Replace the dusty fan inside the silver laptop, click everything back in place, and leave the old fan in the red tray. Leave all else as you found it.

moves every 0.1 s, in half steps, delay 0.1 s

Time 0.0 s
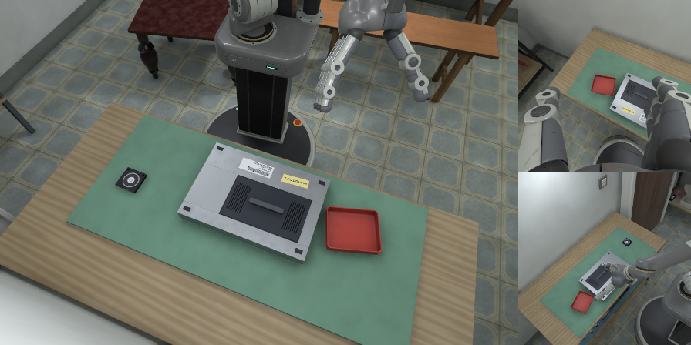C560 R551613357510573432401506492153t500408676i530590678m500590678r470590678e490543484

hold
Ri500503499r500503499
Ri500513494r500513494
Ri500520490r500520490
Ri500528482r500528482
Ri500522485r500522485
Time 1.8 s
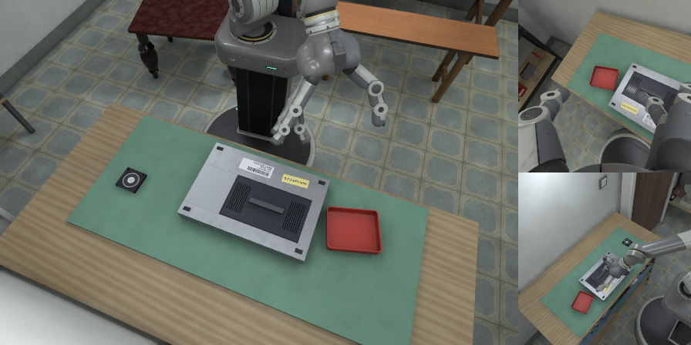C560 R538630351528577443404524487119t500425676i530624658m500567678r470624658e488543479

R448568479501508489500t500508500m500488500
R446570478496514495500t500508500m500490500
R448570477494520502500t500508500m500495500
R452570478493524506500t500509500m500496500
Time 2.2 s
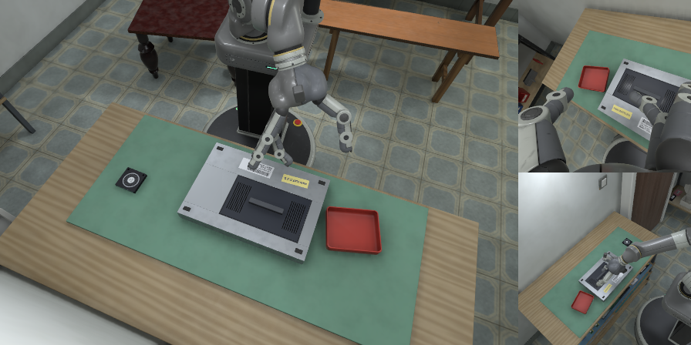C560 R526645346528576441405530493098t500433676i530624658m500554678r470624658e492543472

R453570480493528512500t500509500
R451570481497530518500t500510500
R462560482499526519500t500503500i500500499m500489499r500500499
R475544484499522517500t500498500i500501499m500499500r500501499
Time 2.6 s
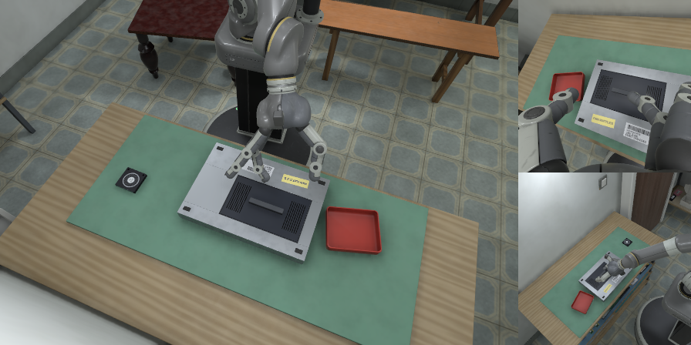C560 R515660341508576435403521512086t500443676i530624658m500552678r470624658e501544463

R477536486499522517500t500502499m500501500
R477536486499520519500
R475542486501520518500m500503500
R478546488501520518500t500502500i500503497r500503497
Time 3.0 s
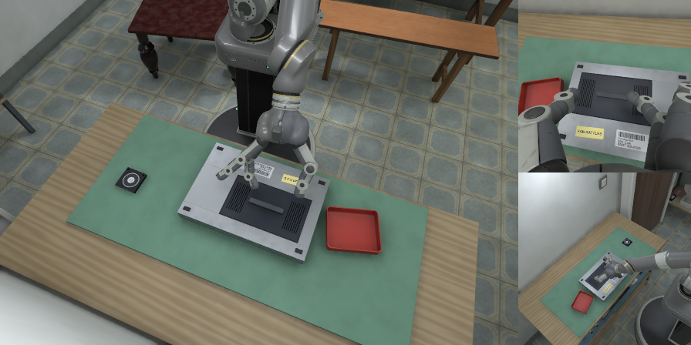C560 R509668338489575435404509526083t500444676i530622659m500550678r470622659e523549457

R485544490502514514500
R490536494500508508500
R493526498t500501500i500504497r500504497
R501518502
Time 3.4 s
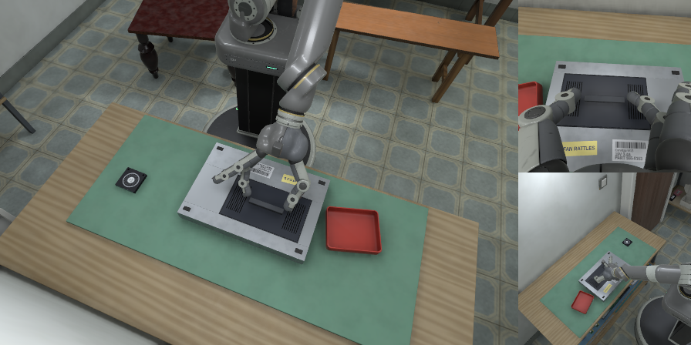C560 R506677336476574437406500535082t500446676i530622659m500551678r470622659e541559451

R501512502i500502498r500502498
R500510500
R500506500
hold
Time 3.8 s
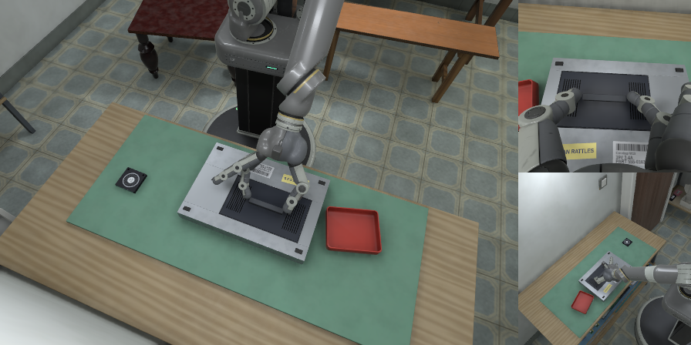C560 R506680336477574437406500535082t500446676i530625657m500551678r470625657e541560448

hold
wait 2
R498508501t500505500m500495500
R497516503t500512500m500488500
R497512503t500512500m500488500
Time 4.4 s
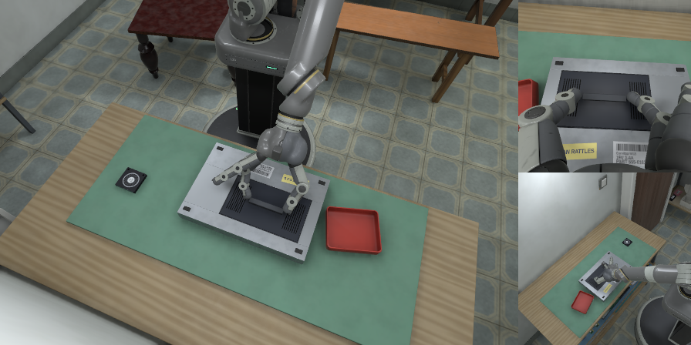C560 R506681336477574437406500535081t500447676i530625657m500551678r470625657e540560448

Rt500512500m500488500
R500500500t500512500m500500501
Rt500505499i500499501m500490498r500499501
Rt500517496i500494505m500469492r500494505
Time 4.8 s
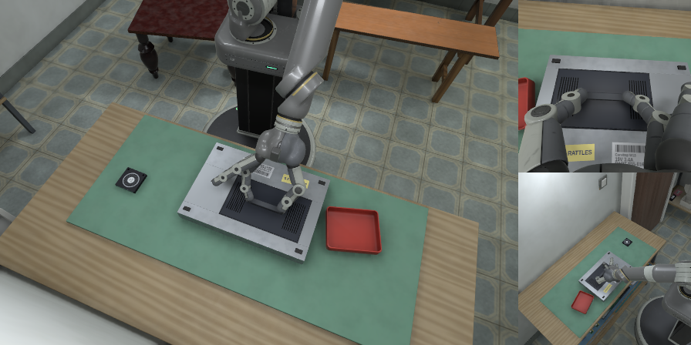C560 R505682337477574437406500535062t500458676i530625657m500543679r470625657e540560446

Rt500529491i500493506m500450481r500493506
Rt500534489i500493506m500445477r500493506
Rt500534488i500492506r500492506
Ri500492506r500492506
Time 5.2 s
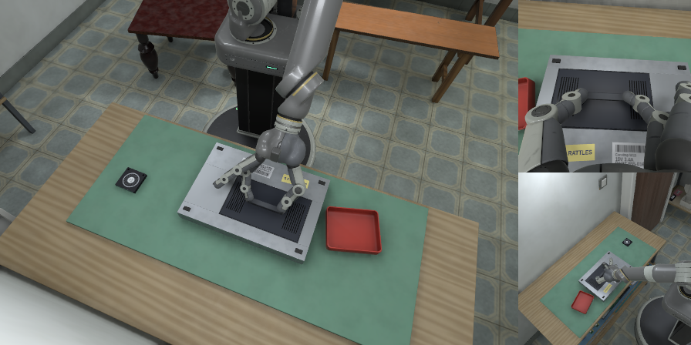C560 R505682337477574437406500535061t500458676i530619662m500543679r470619662e540560446

Ri500492506r500492506
Ri500492505r500492505
Ri500492505r500492505
R500500500500500500500
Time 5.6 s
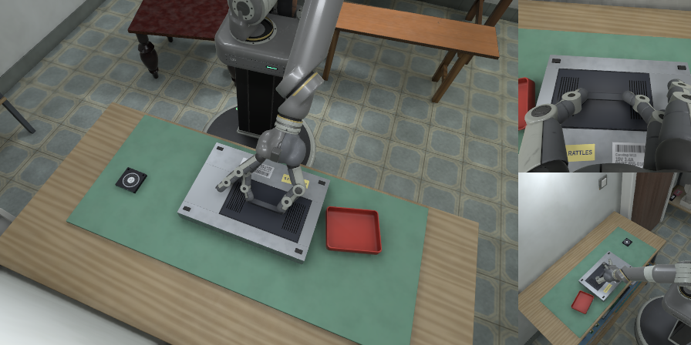C560 R505682337476574437406500535061t500458676i530610669m500543679r470612668e540560446

Ri500493504r500492505
R500492500500500500500
R500468500
R500444500i500497501r500492505
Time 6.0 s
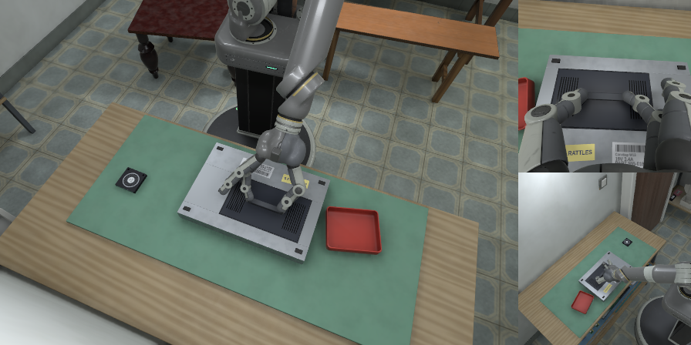C560 R505682337476575438407500536061t500458676i530601674m500542679r470609669e541560447

R501456502
R499482498
R499496498i500497501
hold
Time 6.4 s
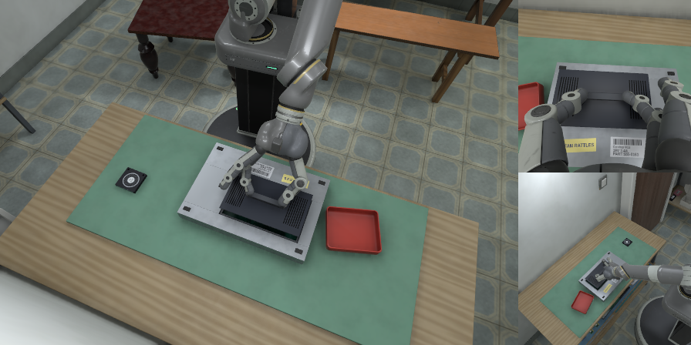C560 R505674337476574438406500535061t500458676i530598675m500542679r470604672e542559453

hold
hold
R515500485500498500500
R531498468500496500500
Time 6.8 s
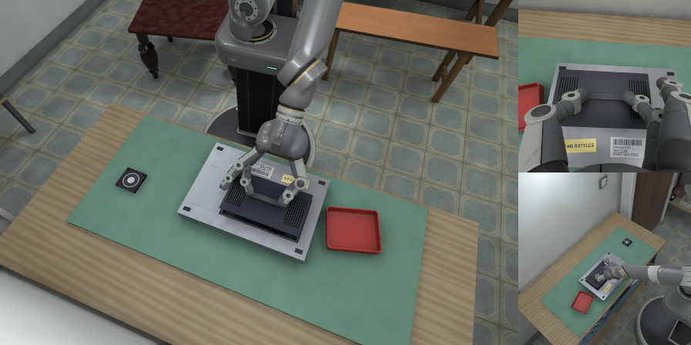C560 R506674336476574437406500535061t500458676i530596676m500542679r470604672e542559453

R550500448500494500500
R564500434500490500500
R573500427502490499500
R573500427502490499500
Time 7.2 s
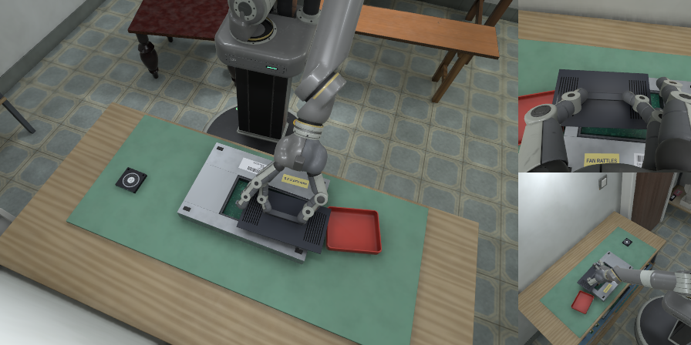C560 R518674324480575437405500530061t500458676i530596676m500542679r470604672e548564448

R575500427500488500500
R577498426500488500500
R574498425500488500500
R574500425500488500500
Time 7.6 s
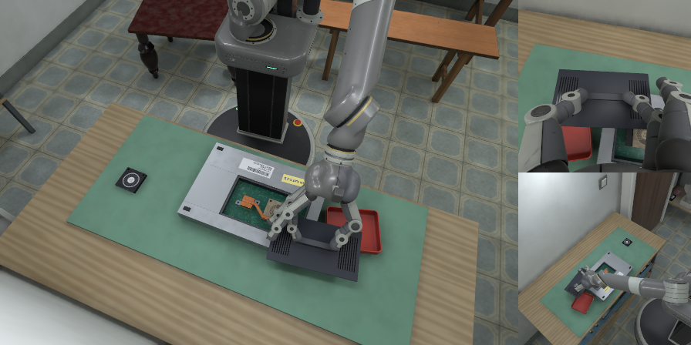C560 R535674308484575436403499522061t500458676i530596676m500542679r470604672e555574440

R574498425499488498500
R574500425499488498500
R569512428498490499500
R561528437498490499500
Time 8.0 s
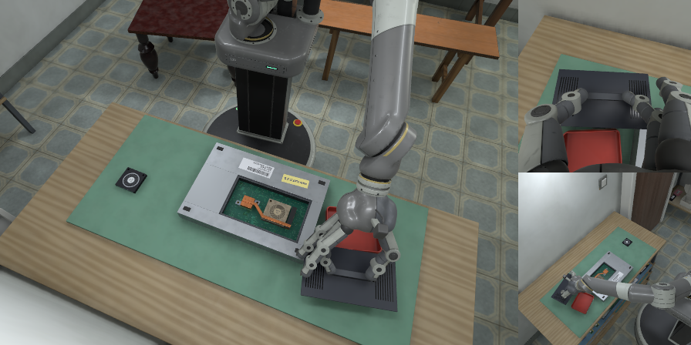C560 R551674291490576436401499514061t500458676i530596676m500542679r470604672e559585430

R539552462
R513568486
R501560498498498501500
R500538500
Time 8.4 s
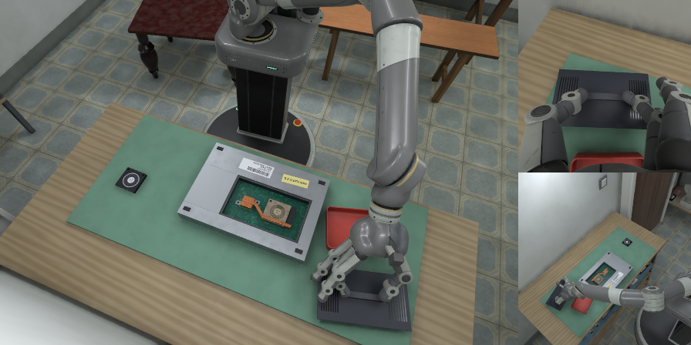C560 R558687284492576435401499511061t500458676i530596676m500542679r470604672e561597421

R498518501
R498504501499500498500
hold
hold
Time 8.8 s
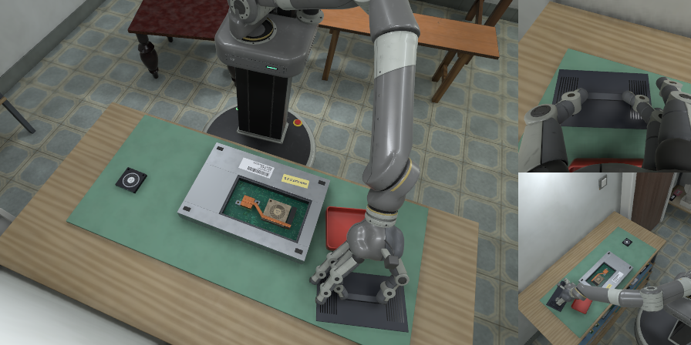C560 R559690284493575435401500510061t500458675i530596676m500542679r470604672e561598420

Rt500534489m500447477r500498501
R498500501t500525493i500507497m500458485r500503498
Rt500508499i500517491m500483496r500510494
R500498500t500496500i500526483m500501499r500517487
Rt500494500i500521485m500504499r500517487
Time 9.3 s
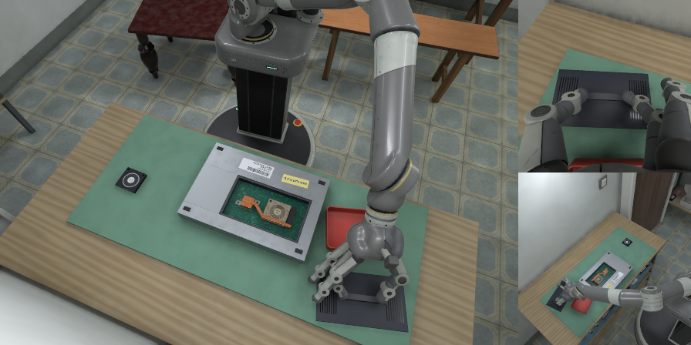C560 R558690284493575435401500510062t500457676i530606671m500542679r470610669e561598420

R500498500t500493500i500514489m500505499r500511491
Rt500495500m500505500r500507494
Rt500498500m500502500
R500496500t500505500m500496500
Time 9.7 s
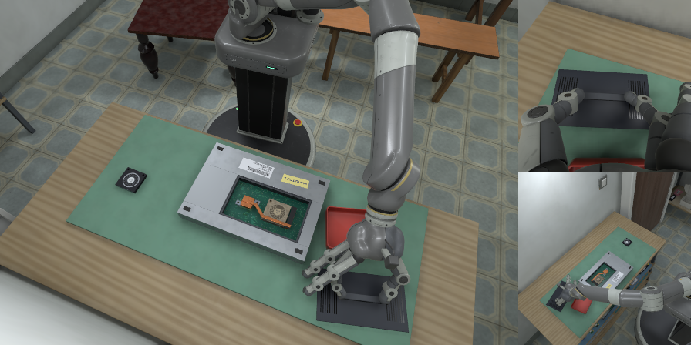C560 R558690284493575435401499510072t500451676i530624658m500546678r470624658e561598420

R500480500t500512500m500488500
R498458501500498500500
R488434510500494500500t500512500m500488500
R472422520502488501500t500512500m500488500
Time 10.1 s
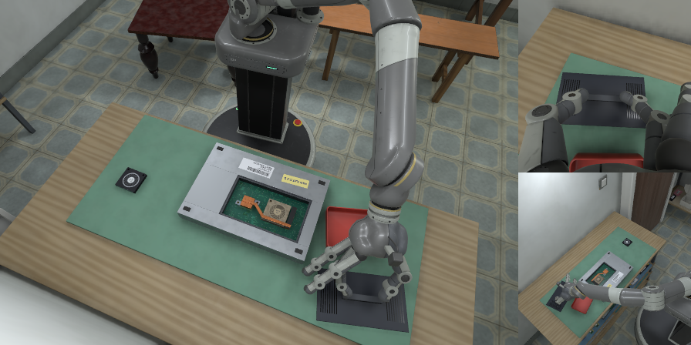C560 R558683284493575435400499509053t500461676i530624657m500536678r470625657e560596421

R454444536504476501500t500511500m500489500e430406516
R438476547504468501500t500508498i500498502m500488497r500497503e402400507
R435494550502466501500t500502500i500501500m500498500r500500501e384408500
R439500548504466501500t500506498i500499501m500491497r500498502e379424497
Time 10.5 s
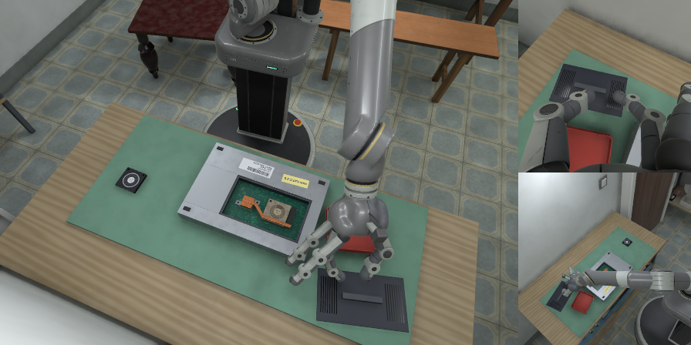C560 R548674293505577436401498490029t500472675i530624658m500523677r470624657e546577424

R441502548504466501500t500499501i500501499m500502502r500501499e385442497
R439502548504466501500t500504500i500499500m500494499r500499500e397456502
R438502551504466501500t500513497i500498502m500482494r500498502e410466507
R437502549504466501500t500503500i500502498m500496499r500502498e419474506
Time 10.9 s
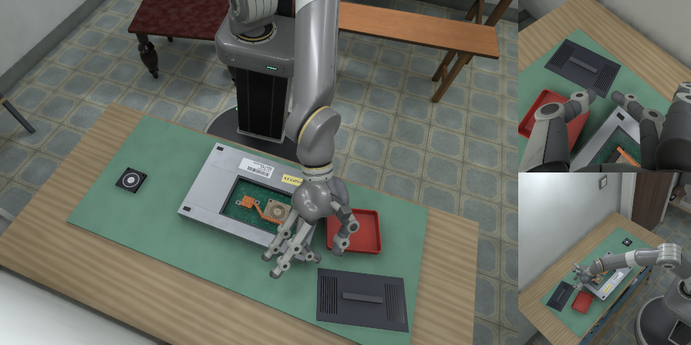C560 R535674304519578440406497465024t500474675i530621660m500520677r470621660e521563424

R437504549504464501500t500498501i500505496m500508502e427480506
R433504550506464500500m500514505
R434504552506462500500r500505496
R432506553506462500500
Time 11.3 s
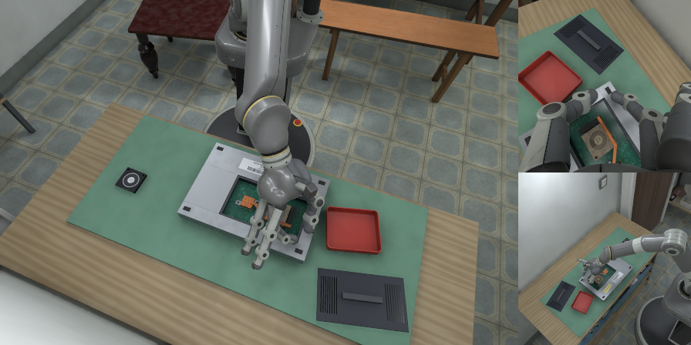C560 R521674315533580449419497442024t500475675i530624658m500523678r470621661e505558427

R432506553506464500500
R434506552506464500500
R434506552504462501500
R431506551504462501500
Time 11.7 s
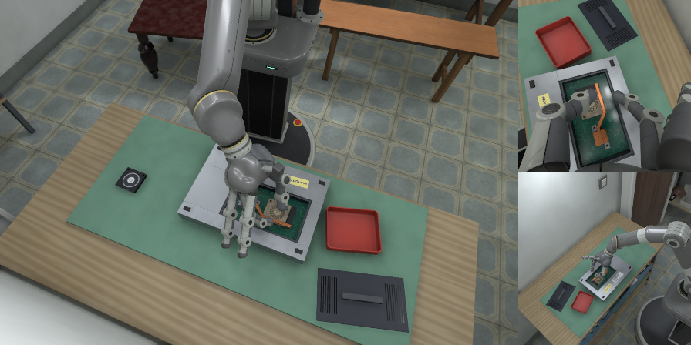C560 R507675327545581462438498421027t500474676i530625657m500524678r470625657e495556428

R433510550507464502500
R438516547507468502500
R452524534504474501500
R471532521504486501500
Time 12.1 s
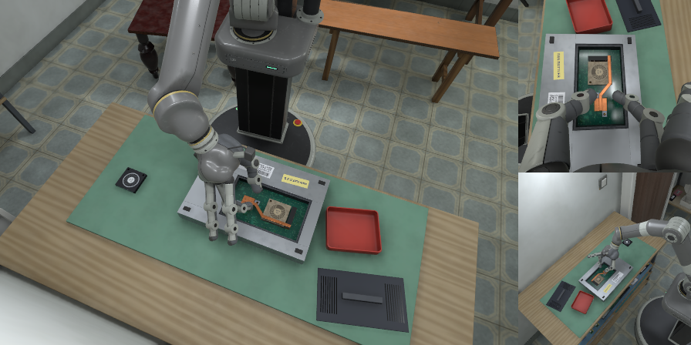C560 R494677337551583476460499408027t500474676i530625657m500524678r470625657e487558426

R490530509504494501500
R499522502
R498514501
R498512501
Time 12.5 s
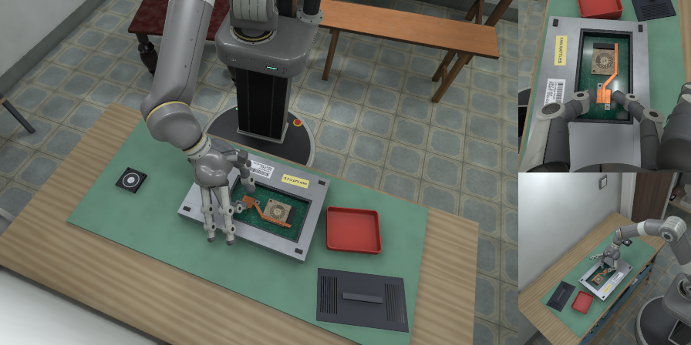C560 R492683339552583480465500406027t500474676i530625657m500524678r470625657e484561422

R500510500
hold
hold
hold
hold
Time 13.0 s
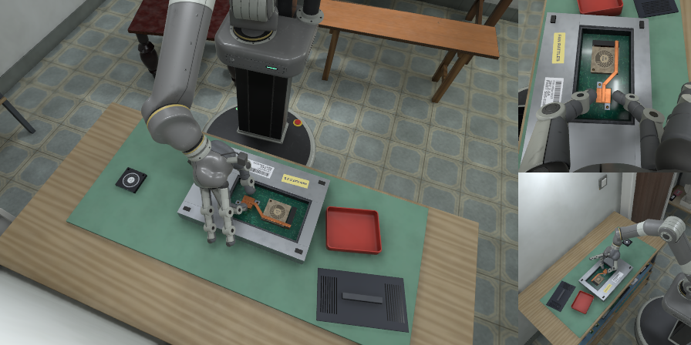C560 R492684339552583481465500407027t500474676i530625657m500524678r470625657e484561421

hold
R502508501t500504500m500494500
R502516501
R502512501500502500500t500504500
Rt500504500m500494499
Rt500504500m500494500
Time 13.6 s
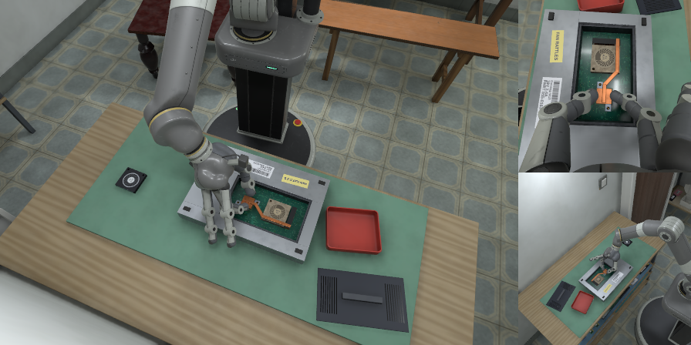C560 R492687339552583480464500407019t500477676i530625657m500519678r470625657e483562420

Rt500504500
Rt500504500m500500499
Rt500504500m500501499
Rt500504500
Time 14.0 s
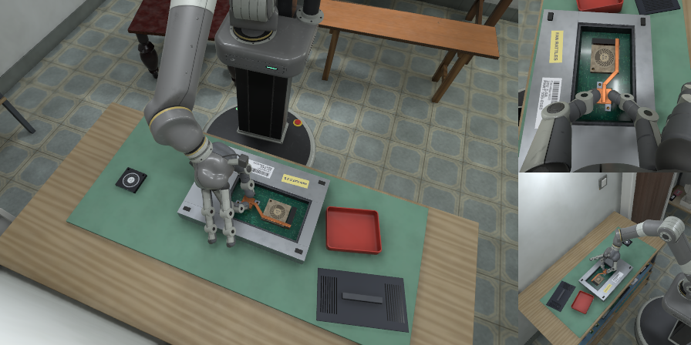C560 R492686339552583480464500407012t500482676i530625657m500516678r470625657e484562421

Rt500504500
Rt500504500
Rt500504500
Rt500504500
R498496501t500504500
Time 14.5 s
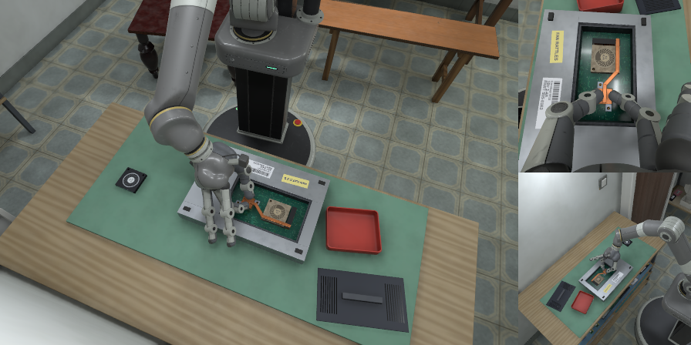C560 R492686339552583480464500407008t500486676i530625657m500517678r470625657e484562421

R498492499t500510495i500497503m500483493r500497503
R498490499t500518490i500493506m500470485r500493506
R498490499t500525485i500493506m500461478r500493506
R496488499t500527484i500492506m500468480r500492506
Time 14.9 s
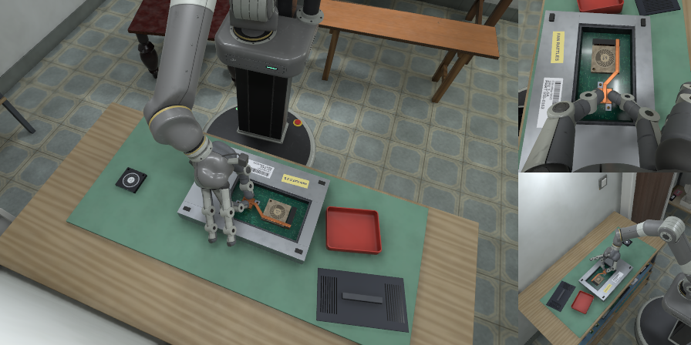C560 R492686340552583481464501407000t500488676i530623659m500508674r470623659e484562421

R498490501t500527485i500492506m500468481r500492506
R502480499t500499502i500507494m500506505r500507494
R506470498t500501502m500504505
R504472501m500503504
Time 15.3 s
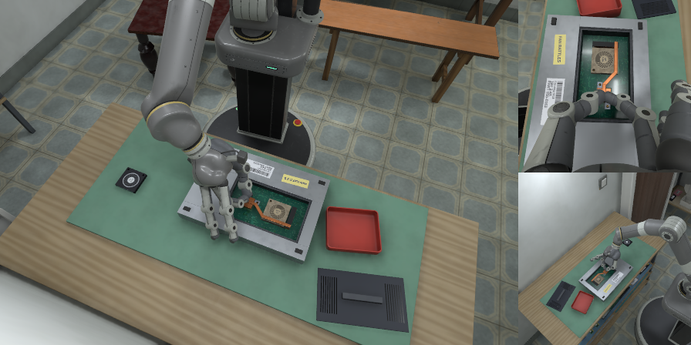C560 R492682339552583480464500407000t500490675i530615665m500507674r470615665e484560423

R502480499m500498501
Rt500503499i500501499m500496499r500501499
R500498500t500516492i500497503m500476488r500497503
Rt500513494i500493506m500482492r500493506
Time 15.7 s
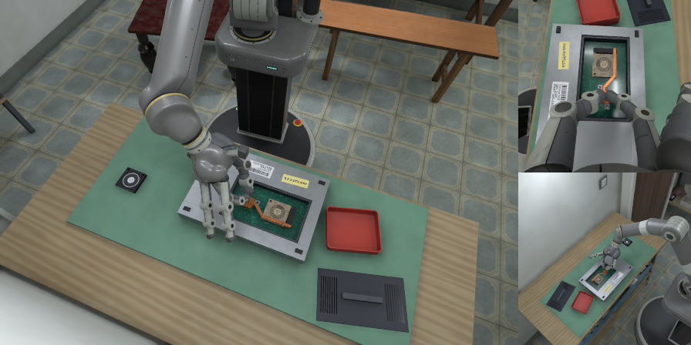C560 R492678339552583480464500407000t500490677i530625657m500510678r470625657e485559425

Rt500506497i500493506m500492497r500493506
Rt500502499i500494505m500498499r500494505
Rt500497500i500499501m500503500r500499501
Rt500488500i500504497m500511500r500504497
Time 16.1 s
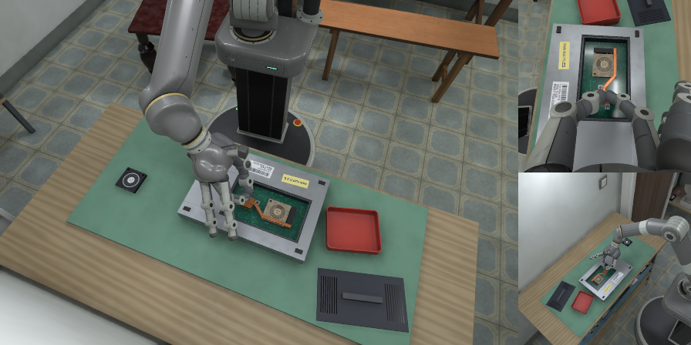C560 R492678339552583480464500407000t500491676i530618663m500509678r470618663e485559425

Rt500482500i500507494m500515501r500507494
Rm500514501
Ri500504496m500508500r500504496
hold
